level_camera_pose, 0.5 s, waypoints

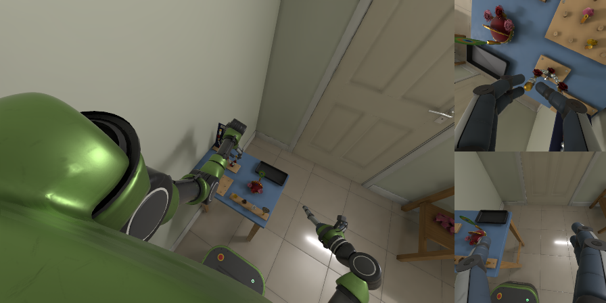R 392 749 191, 31 64 70, 91 0 -41, 126, tips 0 -75 146, 12 74 147, -12 74 147. L 47 871 563, 31 95 -8, -92 32 24, 17, tips 0 17 146, 12 -17 146, -12 -16 147. Base. Head 32 56. Camera 1024, 0 83 56, 100 0 0
R598687298531564570591500459126t500500500i500500500m500500500 L512718391531595492408532524017t500500500i500500500m500500500 B500500500 E500500

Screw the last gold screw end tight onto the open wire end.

L512718389518595526444531423017t500501500
